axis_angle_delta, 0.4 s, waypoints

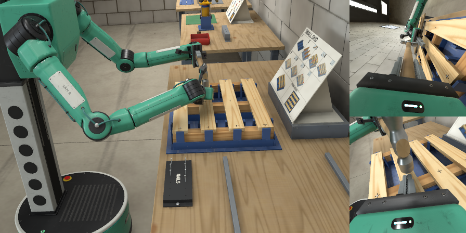R 701 -71 116, 23 86 -46, 97 -25 1, 2. L 691 158 196, 8 -99 6, 1 -6 -100, 32. Base. Camera 647 -1528 749, -5 89 -45, 100 2 -6

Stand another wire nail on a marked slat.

right position: -0.1 -0.2 0.0; gripper: 0.5
left position: 0.0 0.0 0.2; rotation: -1.00 -0.08 0.00 1.5; gripper: 0.0
base: 0.0 0.0 0.0
